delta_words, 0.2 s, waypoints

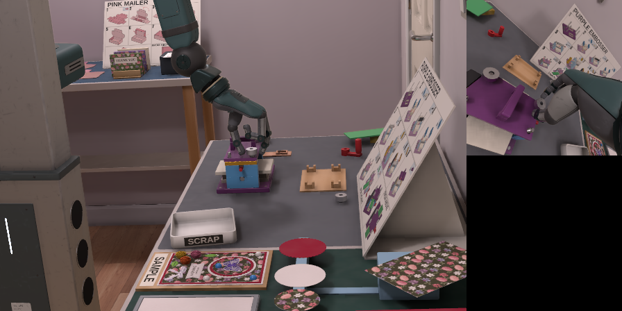R 3 492 1614, 3 100 -1, 96 -3 -27, 17, tips 15 24 124, 16 68 125, 7 44 68. Base. Camera 591, -2 30 95, 100 8 0

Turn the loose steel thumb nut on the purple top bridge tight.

R left 1 up 1 near 1 tipaway 1 tipleft 3 open 1t500500500i500500500m500500504 B500500500
